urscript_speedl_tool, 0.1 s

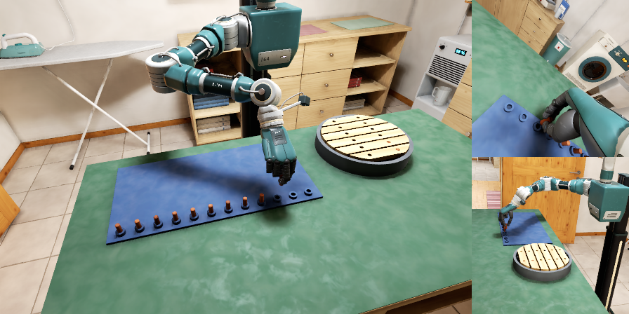R 106 492 550, 0 100 0, 26 1 -97, 4, tips 15 36 124, 23 53 126, 6 57 125, -10 40 62, -21 39 56. Base. Camera 586, -2 61 79, 100 4 0

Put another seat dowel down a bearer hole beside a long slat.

speedl(in_tool([0.204, -0.055, -0.053, 0.00, 0.00, -0.22]), a=5)
rq_move(255)
set_thumb([0.000, 0.000, 0.000])
set_index([0.000, 0.000, 0.000])
set_middle([0.000, 0.000, 0.000])
set_ring([0.000, 0.000, 0.000])
set_little([-0.002, 0.011, -0.016])
set_base([0.000, 0.000, 0.00])
